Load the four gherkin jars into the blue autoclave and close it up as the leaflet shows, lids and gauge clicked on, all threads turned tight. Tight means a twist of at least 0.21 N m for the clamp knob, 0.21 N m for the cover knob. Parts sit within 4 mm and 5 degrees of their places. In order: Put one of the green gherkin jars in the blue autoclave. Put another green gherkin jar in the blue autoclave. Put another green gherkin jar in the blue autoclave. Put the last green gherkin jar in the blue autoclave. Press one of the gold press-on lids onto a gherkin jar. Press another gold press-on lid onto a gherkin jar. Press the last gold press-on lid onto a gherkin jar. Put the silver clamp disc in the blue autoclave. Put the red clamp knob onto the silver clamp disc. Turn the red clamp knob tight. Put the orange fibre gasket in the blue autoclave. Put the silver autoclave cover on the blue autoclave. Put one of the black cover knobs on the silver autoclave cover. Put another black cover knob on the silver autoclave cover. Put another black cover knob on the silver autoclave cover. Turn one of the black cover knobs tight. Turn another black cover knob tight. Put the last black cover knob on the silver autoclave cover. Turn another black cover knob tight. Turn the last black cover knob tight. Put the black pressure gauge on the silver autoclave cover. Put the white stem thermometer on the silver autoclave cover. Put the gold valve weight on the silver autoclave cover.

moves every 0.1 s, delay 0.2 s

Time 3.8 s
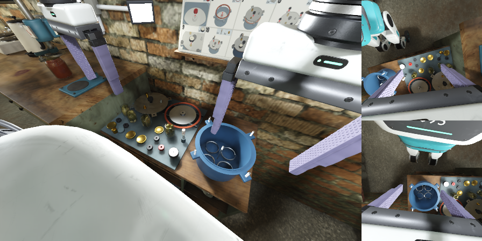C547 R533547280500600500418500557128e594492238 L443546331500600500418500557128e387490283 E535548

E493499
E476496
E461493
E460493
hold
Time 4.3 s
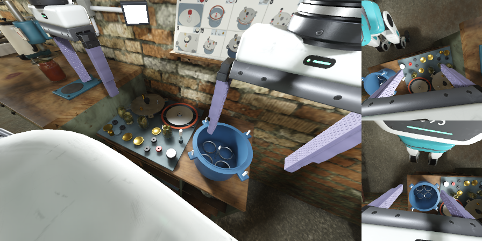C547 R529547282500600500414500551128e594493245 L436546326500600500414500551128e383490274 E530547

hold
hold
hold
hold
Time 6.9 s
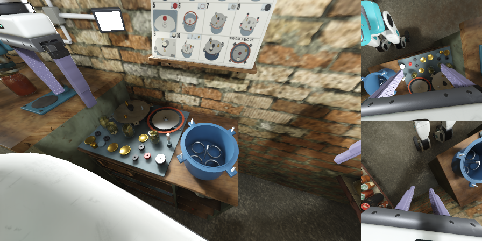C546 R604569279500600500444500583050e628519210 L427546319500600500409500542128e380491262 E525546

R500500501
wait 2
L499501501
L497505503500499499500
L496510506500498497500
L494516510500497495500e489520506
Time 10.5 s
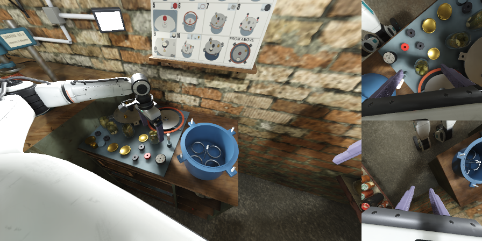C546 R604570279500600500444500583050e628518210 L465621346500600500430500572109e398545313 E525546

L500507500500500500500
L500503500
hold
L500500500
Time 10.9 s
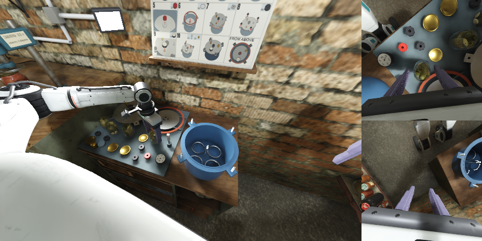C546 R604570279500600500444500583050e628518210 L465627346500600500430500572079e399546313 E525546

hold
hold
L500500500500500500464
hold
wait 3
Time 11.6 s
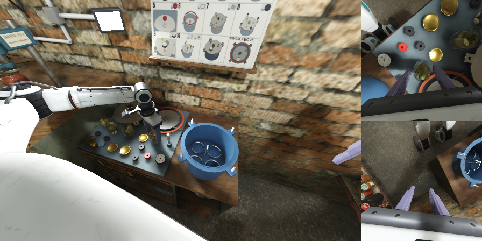C546 R604570279500600500444500583050e628518210 L465627346500600500430500572064e399546313 E525546

hold
L500492500
L500478500
L502461500
L505448499
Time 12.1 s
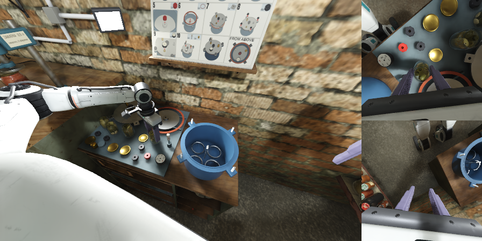C546 R604570279500600500444500583050e628518210 L465624345500600500430500572056e398545313 E525546

L513445497500502500500e507484507
L525449494500504500500e518483514
L537458491500505500500
L546469489500507500500
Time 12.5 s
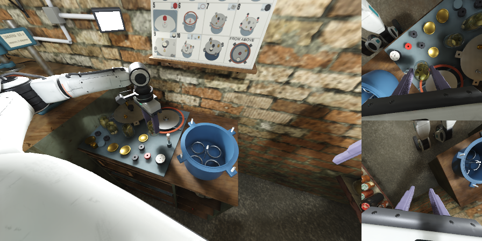C546 R604570279500600500444500583050e628518210 L468606345500600500431500572056e399540314 E525546

L552477488500508500500
L555484488500508500500
L557488487500508499500
L557493487500508499500
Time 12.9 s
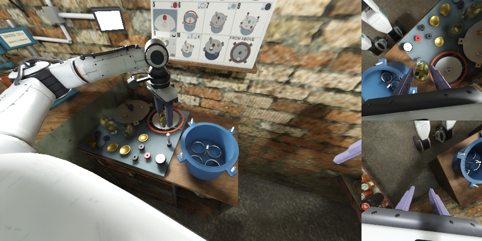C546 R604569279500600500444500583050e628518210 L490590340500600500440500580056e420535325 E525546

L557497487500508499500e554494508
L557501487500508499500
L556506487501508499500
L555513487501508500500
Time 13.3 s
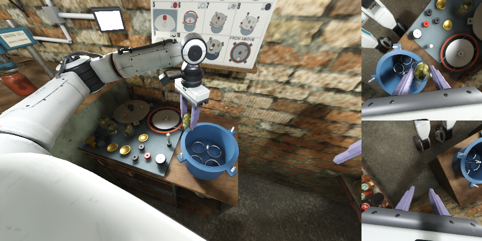C546 R604569279500600500444500583050e628518210 L514588334500600500450500587056e444533329 E525546

L549523489500507499500
L540536491500506499500
L526546495501504499500
L513551498e509521495
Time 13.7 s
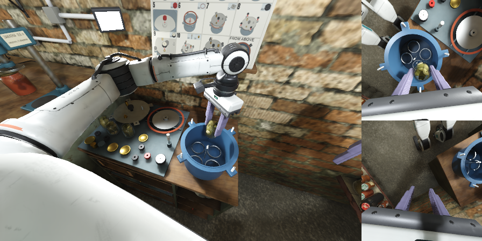C546 R603570279500600500444500583050e628518210 L535594329499600500459500591056e460536327 E525546

L504545500500501499500
L500532500
L499519500
L499509501
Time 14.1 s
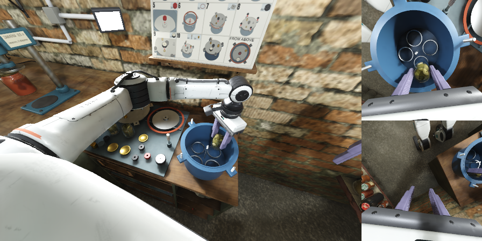C546 R604570279500600500444500583050e628518210 L543615328500600500463500593056e467546324 E525546

L499504501
hold
hold
hold
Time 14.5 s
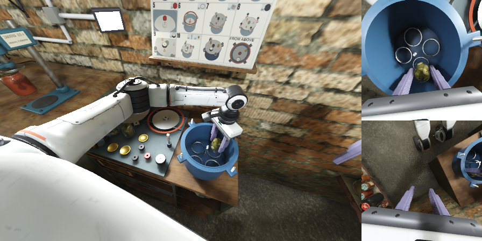C546 R604570279500600500444500583050e628518210 L542620328500600500463500593056e467548324 E525546

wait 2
L500500499
L500501497
L499502497
L499503498
L500505500
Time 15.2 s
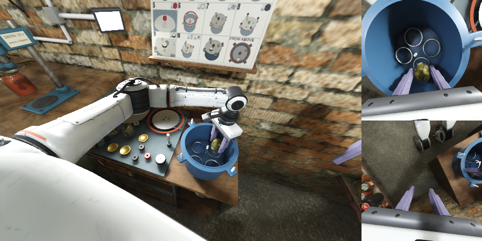C546 R604570279500600500444500583050e628518210 L542620327500600500463500593056e467548324 E525546

L500505500
L500505500
L500505500
L500505500
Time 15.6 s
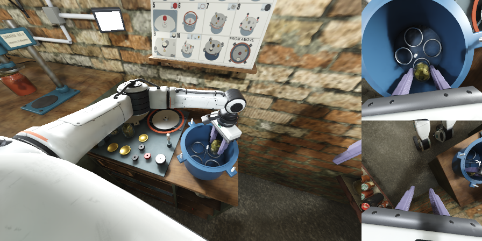C546 R604570279500600500444500583050e628518210 L542623327500600500463500593056e467549323 E525546

L500505500
L501506500
L501505500
hold
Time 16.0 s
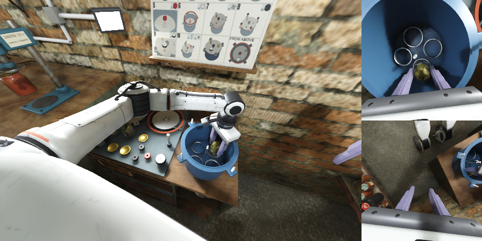C546 R604570279500600500444500583050e628518210 L542625327500600500463500593056e467551323 E525546

L500500501
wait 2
L501500500
E499488
E499463
E500435
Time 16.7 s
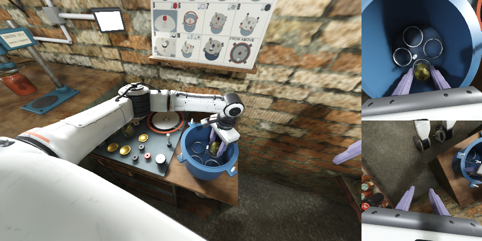C546 R604570279500600500444500583050e628518210 L542626327500600500463500593056e467551323 E525546

E500421
E500431
hold
hold
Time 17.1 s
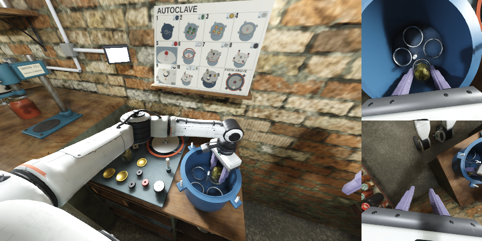C533 R603574276500600500443500582050e628522207 L542631324500600500463500593056e467556320 E525534

hold
hold
hold
hold
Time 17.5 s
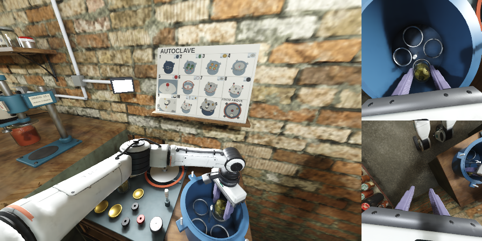C525 R603578275500600500443500582050e628526206 L542634323500600500462500593056e467559319 E525525

hold
E500505
E500526
E500554
E500575
E500575
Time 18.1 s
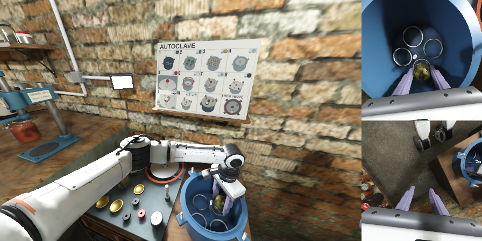C530 R603576276500600500443500582050e628524207 L542632324500600500462500593056e467557319 E525530

E500554
hold
hold
hold
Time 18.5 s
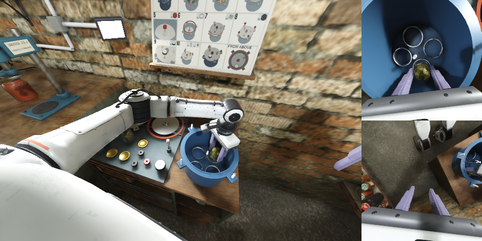C545 R603570279500600500443500582050e628518210 L542626327500600500463500593056e467552322 E525545

hold
hold
hold
L501501500500500500511
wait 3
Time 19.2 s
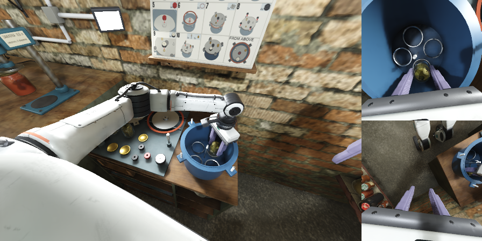C546 R603570279500600500443500582050e628518210 L542626327500600500462500593056e467551323 E525546

L500501500
hold
L499498500
L500487500
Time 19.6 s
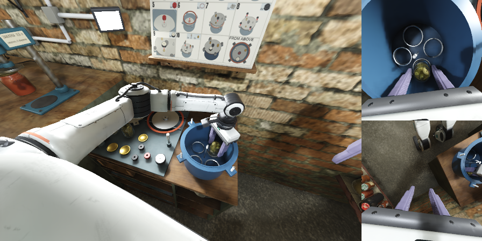C546 R603570279500600500443500582050e628518210 L542626327500600500463500593067e467551323 E525546

L499472500
L492457500500498500500
L483448499500496500513e484474509
L468452499500494500500e468474511
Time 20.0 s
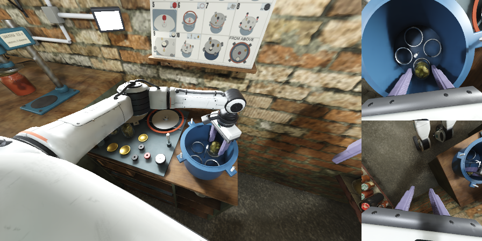C546 R603570279500600500443500582050e628518210 L541618327500600500462500593067e465547324 E525546

L453463498500491501500
L442478498499488501500
L438488498499487500500
L435496499499486501500
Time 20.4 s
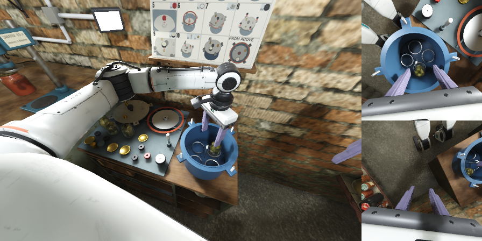C546 R603570279500600500443500582050e628518210 L526599327501600501452499588080e447538328 E525546

L434499500499486501500
L435500503499486501500
L435501507499486501500
L436503512499486501500e442496474
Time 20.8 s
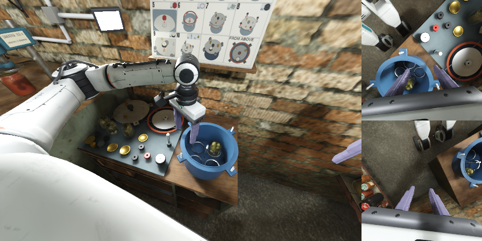C546 R603570279500600500443500582050e628518210 L498597327501600501435500576080e419539325 E525546

L437503516499486501500e446494470
L439504521499486501500e454494469
L441505525500486501500
L442506528500486501500
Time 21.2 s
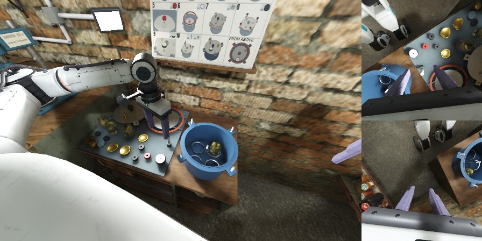C546 R603570279500600500443500582050e628518210 L474598331501600500422500563080e400538315 E525546

L444507531500486501500
L445508533500487501500
L446510532501487501500
L454518528501489500500
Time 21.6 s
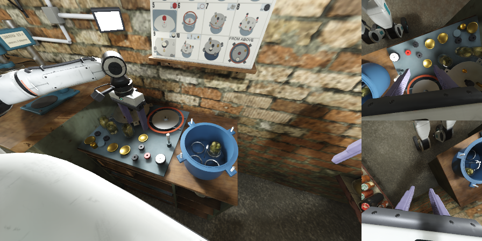C546 R603570279500600500443500582050e628518210 L449600343501600500411501545080e385536303 E525546

L464526521501491501500
L479527512500495501500
L491521505
L498513502501499500500
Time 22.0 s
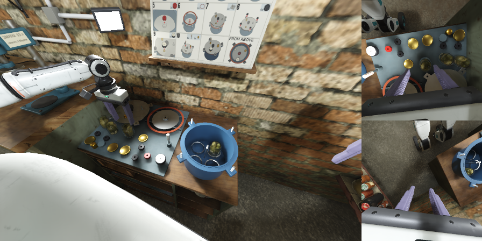C546 R603570279500600500443500582050e628518210 L427609356500600500404500528080e381537297 E525546

L500507501
L501503500
hold
hold
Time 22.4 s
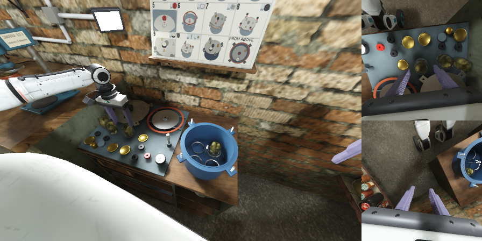C546 R603570279500600500443500582050e628518210 L426614357500600500404500527080e381537297 E525546

hold
L501512499
L502524499
L502527500
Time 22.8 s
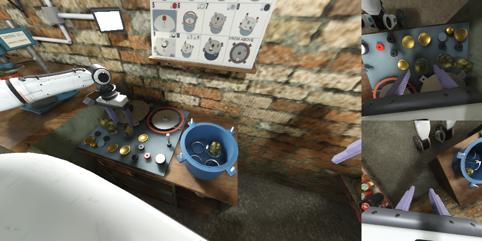C546 R603570279500600500443500582050e628518210 L426615357500600500404500527080e381538297 E525546

L501522501500501500500
L500514500
L500507500
L500503500
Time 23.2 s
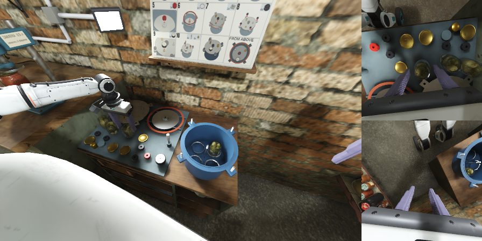C546 R603570279500600500443500582050e628518210 L427625357500600500404500528080e382540299 E525546

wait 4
L500500500500500500464
hold
hold
hold
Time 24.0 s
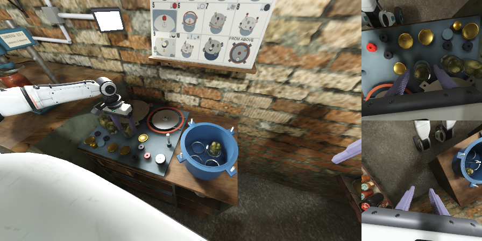C546 R603570279500600500443500582050e628518210 L427627357500600500404500528080e383540299 E525546

hold
hold
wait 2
L500492500
L501479499
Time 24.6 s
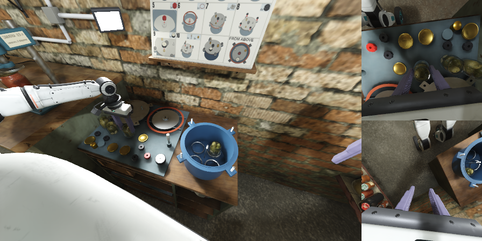C546 R603570279500600500443500582050e628518210 L427627357500600500404500528056e383540299 E525546

L505463499500499500500
L511452497500497500500
L521450495500496500500
L531454493500494500500e509493513
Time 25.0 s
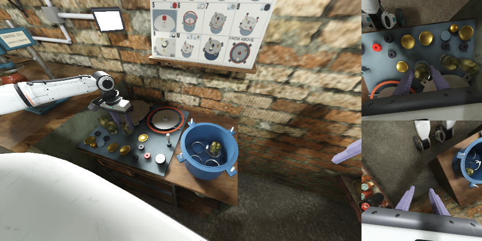C546 R603570279500600500443500582050e628518210 L428616356500600500404500527056e382538298 E525546

L540462490499492500500e515493519
L547470489500491500500
L551478487500490500500
L553483487500490500500
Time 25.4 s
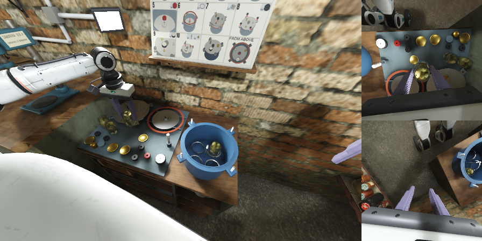C546 R603570279500600500443500582050e628518210 L443597352500600500401500517056e387535305 E525546

L553486487499490499500
L554488487499489499500
L555490487500489499500
L555492486500489500500e542496523
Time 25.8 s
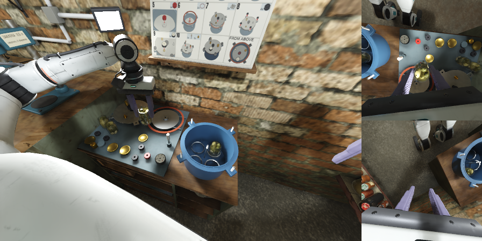C546 R603570279500600500443500582050e628518210 L463590348499600500400499504056e397535313 E525546

L555494486500489500500e543496520
L555497487500489499500e545497517
L555500487500489499500
L555501487500489500500
